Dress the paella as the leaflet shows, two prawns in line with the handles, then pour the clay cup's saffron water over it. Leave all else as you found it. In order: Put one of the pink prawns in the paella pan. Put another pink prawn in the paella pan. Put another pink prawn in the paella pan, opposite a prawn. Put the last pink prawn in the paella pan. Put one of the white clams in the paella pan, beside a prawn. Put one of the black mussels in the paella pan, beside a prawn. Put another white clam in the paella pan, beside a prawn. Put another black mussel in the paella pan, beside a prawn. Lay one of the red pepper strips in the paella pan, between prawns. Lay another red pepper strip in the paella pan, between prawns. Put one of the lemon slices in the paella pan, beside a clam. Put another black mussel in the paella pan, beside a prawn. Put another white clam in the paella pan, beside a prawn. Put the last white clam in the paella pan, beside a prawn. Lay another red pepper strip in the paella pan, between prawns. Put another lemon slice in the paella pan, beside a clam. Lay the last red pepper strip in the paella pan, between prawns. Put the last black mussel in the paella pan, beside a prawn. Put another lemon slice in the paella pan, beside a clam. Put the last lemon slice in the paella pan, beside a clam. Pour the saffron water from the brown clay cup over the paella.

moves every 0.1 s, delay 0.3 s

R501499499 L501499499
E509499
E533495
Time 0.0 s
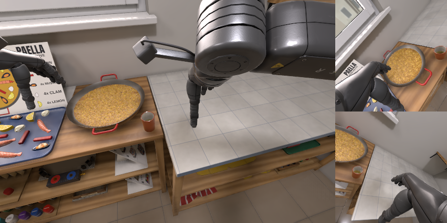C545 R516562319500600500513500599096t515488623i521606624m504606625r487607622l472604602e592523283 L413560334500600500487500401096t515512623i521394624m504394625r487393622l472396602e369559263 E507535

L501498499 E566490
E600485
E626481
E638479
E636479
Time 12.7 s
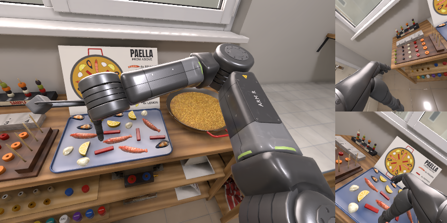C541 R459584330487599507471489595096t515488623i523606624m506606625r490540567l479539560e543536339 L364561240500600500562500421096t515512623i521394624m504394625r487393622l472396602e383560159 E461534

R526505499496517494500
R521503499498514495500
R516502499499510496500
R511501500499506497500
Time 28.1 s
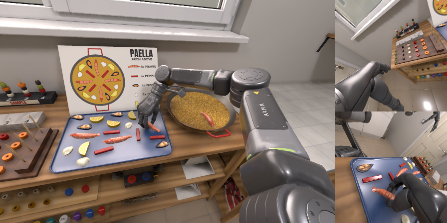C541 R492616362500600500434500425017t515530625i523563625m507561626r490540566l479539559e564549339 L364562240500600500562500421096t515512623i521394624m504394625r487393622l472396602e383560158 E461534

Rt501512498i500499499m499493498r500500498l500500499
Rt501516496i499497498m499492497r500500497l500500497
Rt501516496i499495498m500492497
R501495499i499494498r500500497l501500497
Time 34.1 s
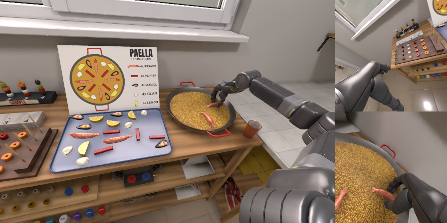C541 R578608404500600500474500596026t516526624i523567625m507567626r490540563l478540557e612560307 L364561240500600500562500421096t515512623i521394624m504394625r487393622l472396602e383560159 E461534

R455490481l501499501
R442496475500502500500m500501500
R432499471500502500500
R428499469500502500500
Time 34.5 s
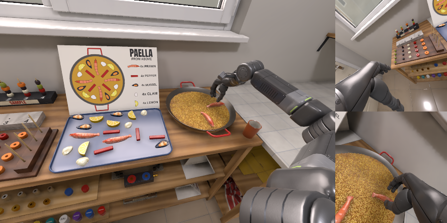C541 R570599400500600500474500597031t515524624i523570625m506570625r490540565l479540559e612560308 L364561240500600500562500421096t515512623i521394624m504394625r487393622l472396602e383560159 E461534

R427499468500502500500
R427499468499502500500e474480528
R427500468499503500500e467474531 Le501497497
R427499469e459470532
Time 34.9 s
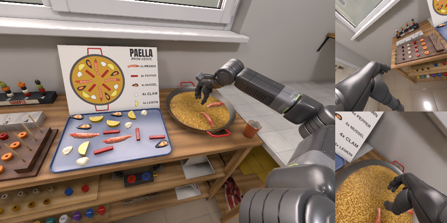C541 R544599390500600501477499597032t515524624i523571625m506570625r490540566l479539559e607556314 L364561240500600500562500421096t515512623i521394624m504394625r487393622l472396602e383560159 E461534

R429499469500502500500e453471532
R427498469500502500500e444473532
R427499468500503501500e437474529
R427499468e432478525
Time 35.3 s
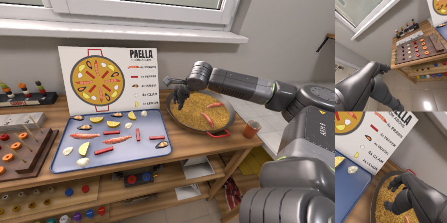C541 R516599378500600500480500598032t515524624i523571625m506570625r490540566l479539559e593545326 L364562240500600500562500421096t515512623i521394624m504394625r487393622l472396602e383560158 E461534

R428499468500502501500e428480519
R428499469500502500500
R428500469500503500500
R428500469e421494501
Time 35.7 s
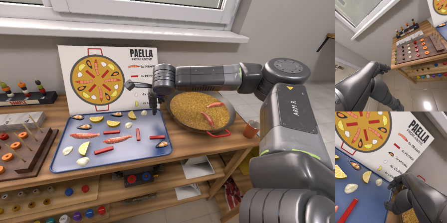C541 R488599366500600500483500599032t515524624i523571625m506570625r490540566l479539559e567536336 L364561240500600500562500421096t515512623i521394624m504394625r487393622l472396602e383560158 E461534

R429505468500502501500e423498495
R429514468500502501500e420506489
R435521471500502500500e426513485
R442520475500502500500e437514482
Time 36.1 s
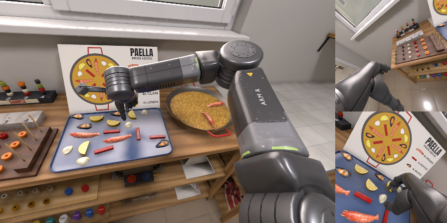C541 R460599354501600500486500599032t515524624i523571625m506570625r490540566l479539559e537533337 L364561240500600500562500421096t515512623i521394624m504394625r487393622l472396602e383560158 E461534

R457514481e453512483
R472507487
R486502493
R495499498500500501500
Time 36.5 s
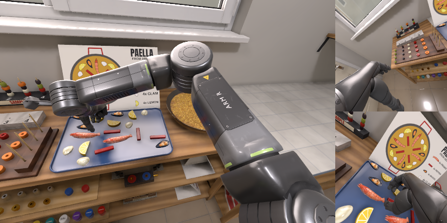C541 R435607344501600500489500599032t515524624i523571625m506570625r490540566l479539559e512538331 L364561240500600500562500421096t515512623i521394624m504394625r487393622l472396602e384560158 E461534

hold
hold
hold
hold
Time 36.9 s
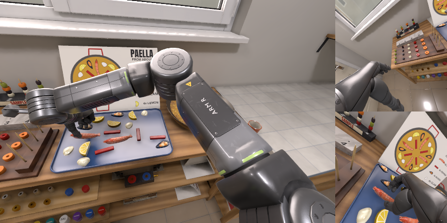C541 R429608342501600500489500599032t515524624i523571625m506570625r490540566l479539559e508539330 L364562240500600500562500421096t515512623i521394624m504394625r487393622l472396602e384560159 E461534

hold
hold
R503498500
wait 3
R501505501500502501500i500499500m500499500
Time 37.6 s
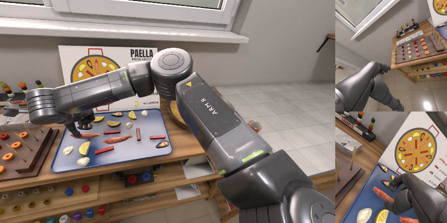C541 R430608342500600500489500599032t515524624i523571625m506570625r490540566l479539559e508539330 L364562240500600500562500421096t515512623i521394624m504394625r487393622l472396602e384560158 E461534

R502512501500503501500
R502518501500503500500
R501517500t500503500i500497500m500498500
R501513500t500505500i500495500m500496500
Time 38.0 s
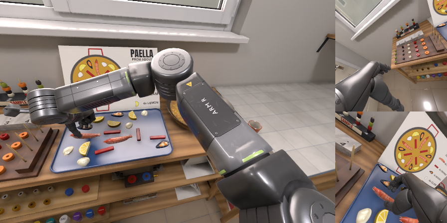C541 R430610342500600500491500600032t515524624i523570625m506570625r490540566l479539559e508541330 L364562240500600500562500421096t515512623i521394624m504394625r487393622l472396602e384560158 E461534

R502508500t500505500i500495500m500496500
R502503501t500505500i500495500m500496500
Rt500504500i500495500m500496500
Rt500504500i500495500m500496500
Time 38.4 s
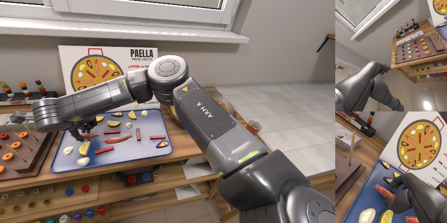C541 R430616342500600500492500600023t515528624i523565625m506566625r490540566l479539559e507544330 L364562240500600500562500421096t515512623i521394624m504394625r487393622l472396602e384560158 E461534

Rt500502500m500496500
Rt500499500i500500499m500498500
Rt501506498i500497499m500499499
Rt501511497i499495499m500497499r500500498l500500498
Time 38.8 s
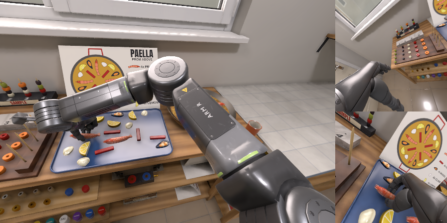C541 R430616342500600500492500600017t515530625i524561626m506562625r490540566l479539559e507544330 L364562240500600500562500421096t515512623i521394624m504394625r487393622l472396602e384560158 E461534

Rt501515496i499493498m500496498r500500497
R501499500m500495498r500500497l501500497
R501494500i499492497m500494497r500500497
R501486500i499492498r500500497l501501498e501491499
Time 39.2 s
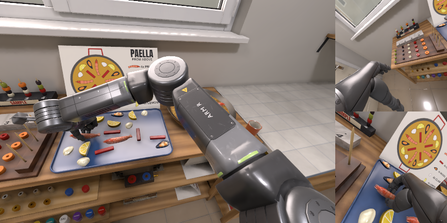C541 R430616342500600500492500600014t515532624i524561626m506562625r490540564l479539558e507544330 L364562240500600500562500421096t515512623i521394624m504394625r487393622l472396602e384560158 E461534

R504474501r500500497l500500498e505485500
R509464503e510479501
R519461508m499495498r500501497l500500498e523478506
R531467515500499500500e534479510
